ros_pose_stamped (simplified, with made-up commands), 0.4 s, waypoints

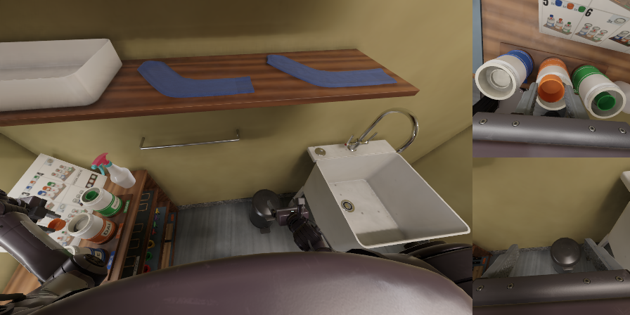R 362 -238 986, 78 0 -62, 0 -100 0, 104. L 368 651 1034, -1 1 -100, 99 13 0, 41. Base. Head -7 53. Camera 128 -8 1649, 60 -7 -80, -12 -99 0
right_pose: {position: {x: 0.3623, y: -0.2377, z: 0.9856}, orientation: {x: 0.900, y: 0.001, z: 0.436, w: 0.000}}
right_gripper: {position: 0.1038}
left_pose: {position: {x: 0.3676, y: 0.6511, z: 1.0337}, orientation: {x: -0.659, y: -0.752, z: -0.001, w: 0.004}}
left_gripper: {position: 0.0413}
base: {forward: 0.0000, left: 0.0000, turn_left: 0.000}
head: {pan: -0.120, tilt: 0.919}

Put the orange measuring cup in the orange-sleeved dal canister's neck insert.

right_pose: {position: {x: 0.3617, y: -0.2374, z: 0.9859}, orientation: {x: 0.900, y: 0.001, z: 0.437, w: 0.001}}
left_pose: {position: {x: 0.3702, y: 0.6464, z: 1.0331}, orientation: {x: -0.659, y: -0.752, z: -0.001, w: 0.003}}
left_gripper: {position: 0.0398}
base: {forward: -0.0001, left: 0.0001, turn_left: 0.000}
